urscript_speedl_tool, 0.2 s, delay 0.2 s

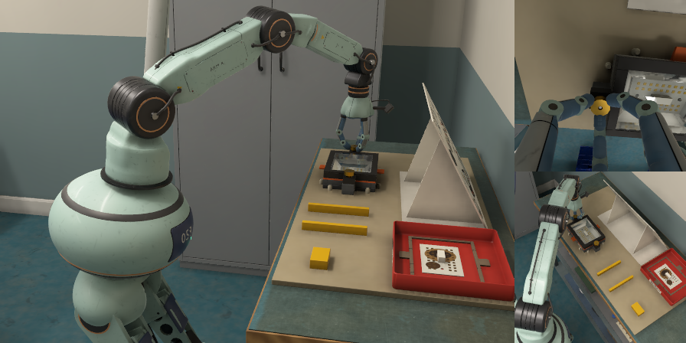R 293 540 1756, 0 100 1, -59 1 -80, 22, tips 0 -18 147, 16 9 146, -18 10 146. Base. Camera 617, 0 33 94, 100 -1 0

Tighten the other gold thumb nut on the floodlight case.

speedl(in_tool([0.000, -0.001, -0.002, 0.00, 0.00, 0.00]), a=5)
rq_move(188)
set_thumb([0.000, -0.025, 0.001])
set_index([0.021, 0.013, 0.001])
set_middle([-0.016, 0.011, 0.001])
set_base([0.000, 0.000, 0.00])
